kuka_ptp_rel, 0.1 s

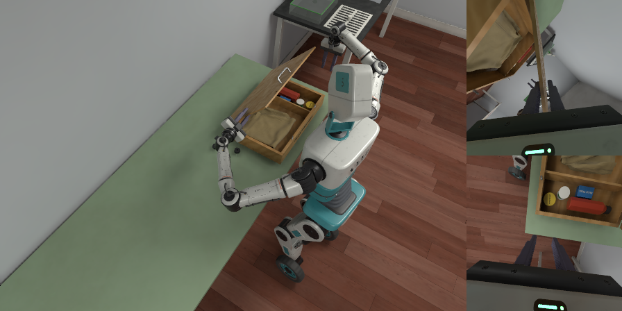R joints 100 72 -80 70 -94 109 -103, 444 -563 241, 0 0 -100, 98 18 0, 41. L joints 59 49 -65 95 -29 37 61, 539 33 258, 23 -97 -7, 77 14 62, 19. Torso joints 354. Base. Camera -254 994 1621, 39 -43 -81, -73 -68 0

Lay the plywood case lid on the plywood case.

L: PTP_REL {A1 -1.85, A2 0.44, A3 0.77, A4 1.42, A5 -0.42, A6 -0.87, A7 -2.81}
L: GRIP(18.3)
